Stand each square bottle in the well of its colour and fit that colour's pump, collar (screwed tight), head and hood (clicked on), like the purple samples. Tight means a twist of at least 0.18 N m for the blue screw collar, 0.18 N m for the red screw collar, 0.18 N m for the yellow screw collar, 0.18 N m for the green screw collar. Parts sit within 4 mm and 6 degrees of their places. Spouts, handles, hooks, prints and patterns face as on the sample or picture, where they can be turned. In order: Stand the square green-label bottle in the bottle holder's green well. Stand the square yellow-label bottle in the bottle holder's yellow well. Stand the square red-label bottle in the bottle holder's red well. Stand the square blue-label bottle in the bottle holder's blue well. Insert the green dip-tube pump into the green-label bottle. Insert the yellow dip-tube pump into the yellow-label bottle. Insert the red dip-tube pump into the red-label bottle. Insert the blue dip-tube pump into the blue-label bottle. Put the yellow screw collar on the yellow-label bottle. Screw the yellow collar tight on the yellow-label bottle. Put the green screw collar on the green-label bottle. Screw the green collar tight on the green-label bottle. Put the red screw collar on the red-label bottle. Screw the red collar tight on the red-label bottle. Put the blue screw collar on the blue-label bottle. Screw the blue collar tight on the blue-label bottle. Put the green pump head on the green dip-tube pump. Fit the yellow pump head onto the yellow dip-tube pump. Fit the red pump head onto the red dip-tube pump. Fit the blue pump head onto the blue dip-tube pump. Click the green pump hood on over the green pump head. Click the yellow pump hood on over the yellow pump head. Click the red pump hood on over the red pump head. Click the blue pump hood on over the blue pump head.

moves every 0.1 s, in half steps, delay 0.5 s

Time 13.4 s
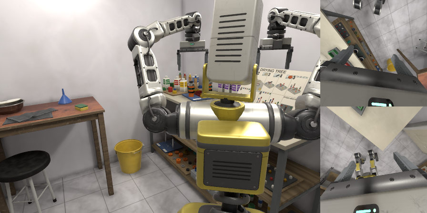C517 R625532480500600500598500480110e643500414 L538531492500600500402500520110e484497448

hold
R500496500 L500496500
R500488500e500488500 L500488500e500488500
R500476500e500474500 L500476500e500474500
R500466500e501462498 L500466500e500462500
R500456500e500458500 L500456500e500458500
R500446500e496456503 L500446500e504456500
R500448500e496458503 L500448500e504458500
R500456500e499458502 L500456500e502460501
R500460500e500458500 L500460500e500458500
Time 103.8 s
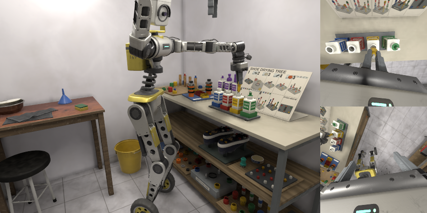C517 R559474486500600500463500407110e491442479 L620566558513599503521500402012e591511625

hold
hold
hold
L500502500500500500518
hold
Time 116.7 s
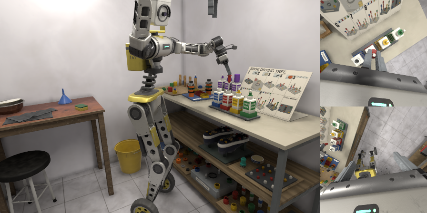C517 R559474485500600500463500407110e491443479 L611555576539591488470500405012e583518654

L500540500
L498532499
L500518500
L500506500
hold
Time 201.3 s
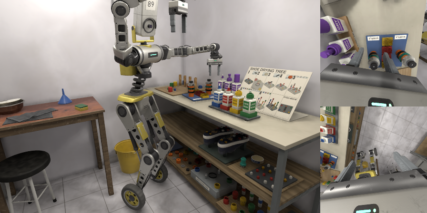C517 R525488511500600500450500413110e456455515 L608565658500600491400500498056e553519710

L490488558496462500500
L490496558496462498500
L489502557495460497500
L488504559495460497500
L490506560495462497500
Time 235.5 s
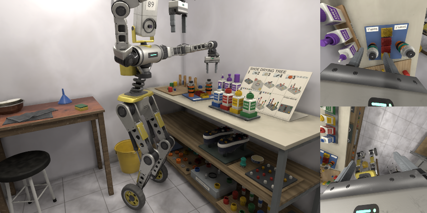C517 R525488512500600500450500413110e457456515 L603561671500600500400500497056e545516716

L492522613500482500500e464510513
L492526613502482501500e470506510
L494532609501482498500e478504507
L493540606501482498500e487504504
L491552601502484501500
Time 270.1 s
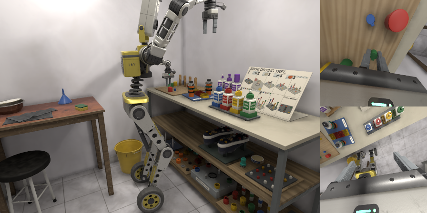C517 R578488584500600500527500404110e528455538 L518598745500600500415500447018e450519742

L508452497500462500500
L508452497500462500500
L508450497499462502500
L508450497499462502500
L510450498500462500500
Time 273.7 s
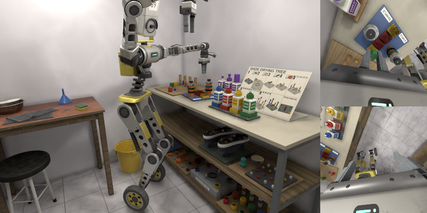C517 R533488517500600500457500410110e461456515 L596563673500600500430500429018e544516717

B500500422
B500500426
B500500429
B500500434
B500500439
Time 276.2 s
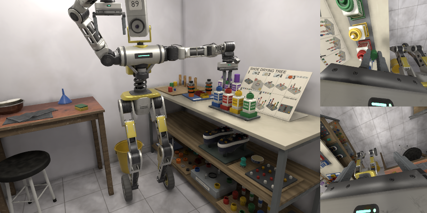C517 R446488497500600500406500466110e396455544 L603563561500600499401500485018e595516633

L519500485498462499500
L517500484500462500500
L517498484500462500500
L518498487500462500500
L518500487500462500500
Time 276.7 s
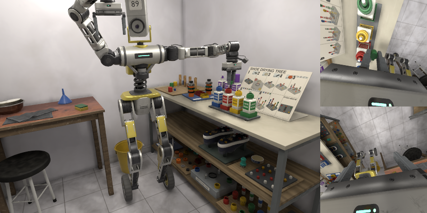C517 R446488497500600500406500466110e396455544 L608563557500600500412500452018e596517628

L519500485500462500500
L519500485500462500500
L517500484500464500500
L517500484501464498500
L519500485501462498500
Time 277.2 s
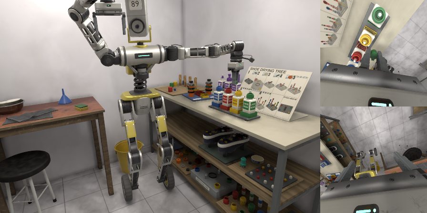C517 R446488497500600500406500466110e396455544 L613563553500600499435500424018e596517623

L519498485500462500500
L517500484498462499500
L518500487498462499500e501494480
L518500487500462500500e502492479
L519500485500462500500
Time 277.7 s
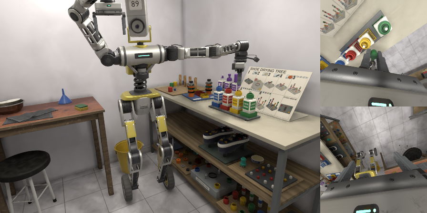C517 R446488497500600500406500466110e396455544 L618563549501600500465500406018e597518617

L517502484500462500500
L517502484500462500500
L519502485500462500500
L518504487501462498500
L516504486501464498500
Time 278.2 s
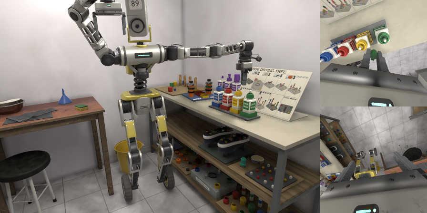C517 R446488497500600500406500466110e396455544 L623563546500600500500500400018e596517612

L517510484500474500500
L519514485498484499500
L511516492498492499500
L504512497
L500508500
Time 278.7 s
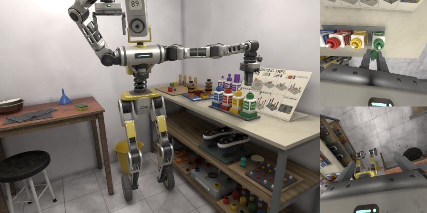C517 R446488497500600500406500466110e396455544 L627563542500600500531500405018e596517606

hold
L500502500
hold
hold
L498512499502500501500
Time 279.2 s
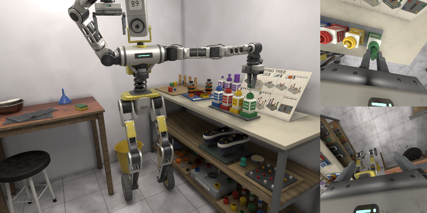C517 R446488497500600500406500466110e396455544 L630566539501600500544499410018e595518602

L498526499
L500536500
L503538504
L504552505
L504562506
L500546504
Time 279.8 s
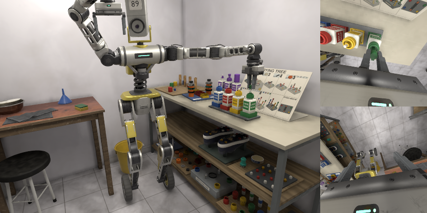C517 R446488497500600500406500466110e396455544 L630569539500600501544500410018e595519602

hold
hold
hold
L497518501
L499506502
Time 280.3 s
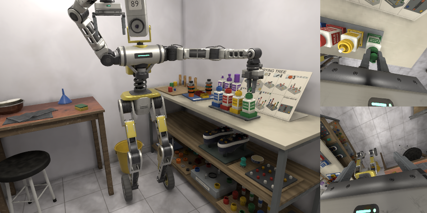C517 R446488497500600500406500466110e396455544 L631574540501600499545499411019e595521603

L500504500
L498502499502500501517
hold
L498502499
hold
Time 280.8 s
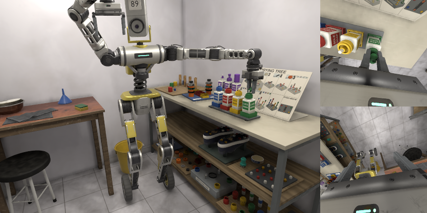C517 R446488497500600500406500466110e396456544 L631574540501600500545499411019e595521602

L500494500
L500476500
L499456502
L495446506500504500500
L486448513500510500500
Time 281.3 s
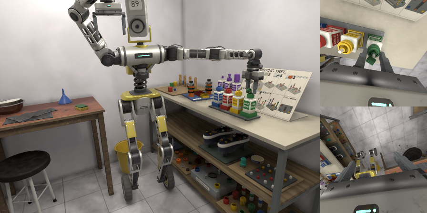C517 R446488497500600500406500466110e396455544 L631574540501600501545501410036e595521602

L472464528500522500500
L458482542500532500506
L452498550499538502500
L449508550499540502500
L450514549502540501500
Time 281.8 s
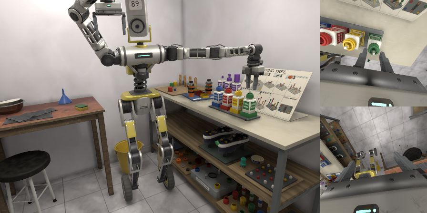C517 R446488497500600500406500466110e396455544 L631566540500600501544501410036e595518602

L450514544502536501500
L460512538501530503500
L472510528499522502500
L486506515499512502500
hold
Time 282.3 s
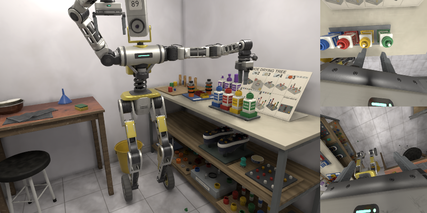C517 R446488497500600500406500466110e396455544 L619562552501600500513500401042e596517622

hold
hold
hold
hold
hold
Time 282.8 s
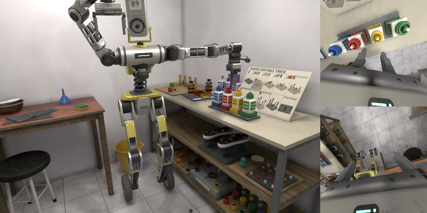C517 R446488497500600500406500466110e396455544 L611565559500600500492500400042e596517629

B500500502
B500500508
B500500517
L500500500 B500500527
R502500501 L501500503 B500500536
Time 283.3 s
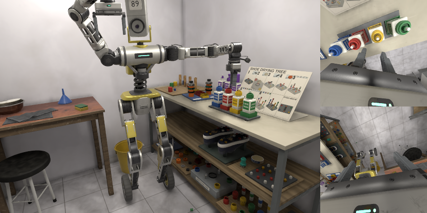C517 R446488497500600500406500466110e396455544 L611565559500600500492500400042e596517629

B500500544
R502500501 B500500552
R503500499 B500500559
B500500566
B500500571
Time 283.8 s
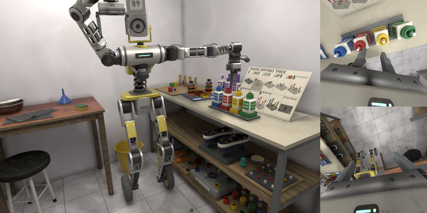C517 R453488496500600500408500461110e401455539 L614565568500600500498500400042e594517639

L501500503 B500500575
B500500579
B500500582
B500500583
B500500583
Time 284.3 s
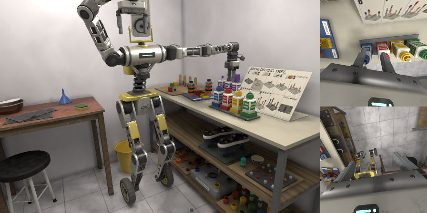C517 R478488496500600500418500442110e420455526 L620565601500600500520500402042e584517667

B500500583
B500500581
B500500578
B500500574
B500500569
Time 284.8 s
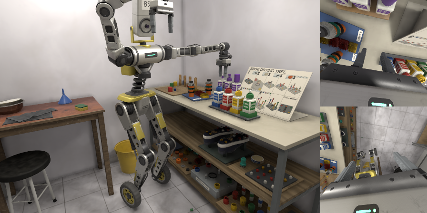C517 R509488503500600500437500423110e441455518 L617565642500600500545500411042e568517694

B500500564
B500500557
L501500498 B500500550
B500500542
B500500534
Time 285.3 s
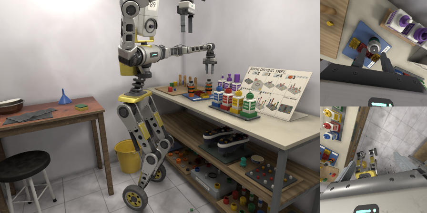C517 R540488523500600500464500407110e475455515 L599565689500600500571500429042e533517724

R498500499 B500500525
L501500498 B500500515
R499500497 L502500496
hold
hold
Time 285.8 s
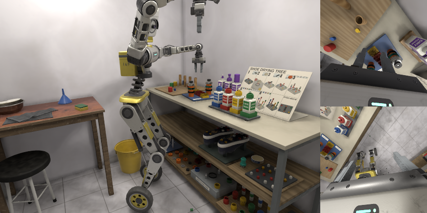C517 R556488539500600500483500401110e491455518 L583565712500600500583500444042e513517734

hold
hold
L494522508500508500500
L485546517500516500500
L475574527500524500500
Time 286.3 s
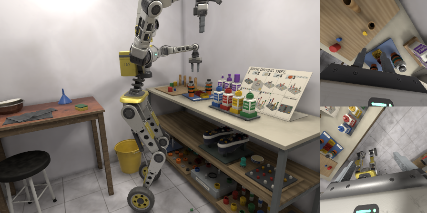C517 R558488542500600500486500401110e494455519 L579565716500600500585500447042e510517735

L471590535500530500500
L470602536500534500500
L473602531500534500500
L480588521500526500500
L490566511500516500500
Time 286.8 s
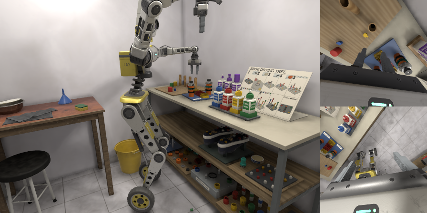C517 R558488542500600500486500401110e494455519 L576574719500600500579500439042e506518736

L498540504
L500520500
L500508500
hold
hold
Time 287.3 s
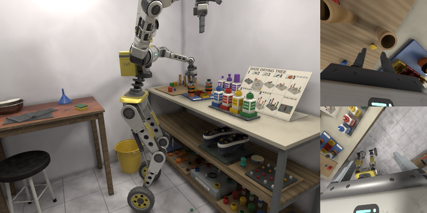C517 R558488542500600500486500401110e494455519 L570598726499600500561500421042e503519737

L501500498
hold
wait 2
L500518500498502499500
L501534498499504497500
L499536497
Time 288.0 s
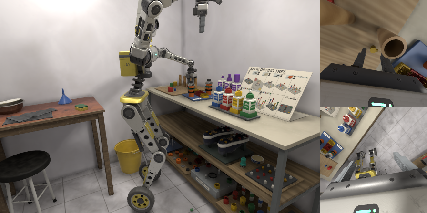C517 R558488542500600500486500401110e494455519 L570600726500600500561500421042e504520737

L500528500
L499520502
L500514500
hold
hold
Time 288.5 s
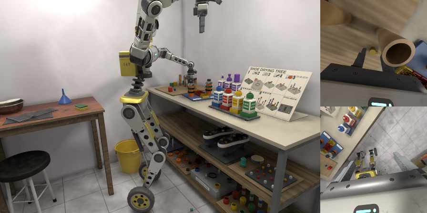C517 R558488542500600500486500401110e494455519 L570606726501600500559499419042e505521737

L500500500500500500460
L500500500500500500460
L500500500500500500460
hold
hold
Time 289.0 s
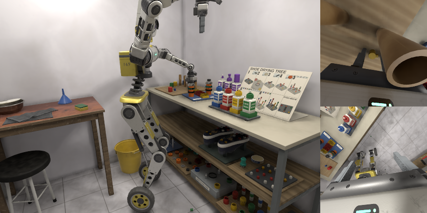C517 R558488542500600500486500401110e494455519 L570609726501600500559499419042e506522736

hold
L500476500502502501500
L502448496502506501500
L506422488500514500500
L515408476499522502500
L525404456499526502500
L535410441500528500500
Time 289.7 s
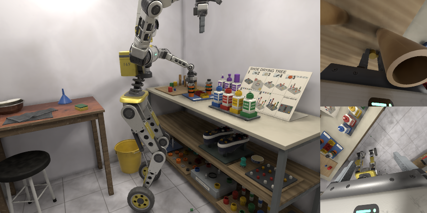C517 R558488542500600500486500401110e494455519 L570607726500600500559500419024e506521736

L541422429500528500500
L546434420500528500500e562500480
L550448411500528500500
L555456407500528500500
L556466405500528500500
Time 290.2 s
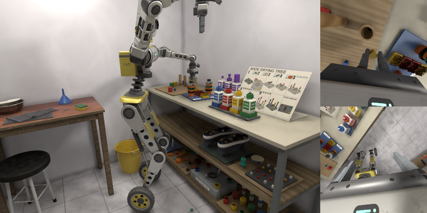C517 R558488542500600500486500401110e494455519 L575584717500600500542500409024e506519736

L556472403500528500500
L557476401500528500500
L556476403500526500500
L550478411500524500500
L544482424498522499500
